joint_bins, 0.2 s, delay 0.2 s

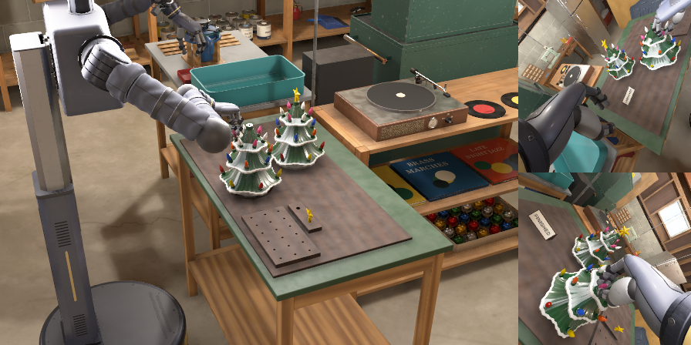R joints 56 36 -92 125 3 -84 68, 463 -72 1011, 30 -16 -94, 90 37 22, 4, tips 15 37 124, 24 55 126, 6 56 125, -10 43 57, -22 41 52. L joints 9 68 3 124 79 -75 -3, 440 320 1152, 0 0 -100, -82 58 -1, 34, tips 15 -22 124, 24 -71 125, 6 -71 125, -10 -40 66, -21 -39 59. Torso joints 853. Base. Camera -143 -1928 2037, 30 80 -52, 94 -35 -1

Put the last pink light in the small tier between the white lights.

127 128 128 126 127 130 128 0 128 128 128 128 128 128 128 128 128 128 128 128 128 128 128 128 128 128 128 128 128 128 90 128 128 128 128 128 128 128 128 128 128 128 128 128 128 128 128 128 128 128
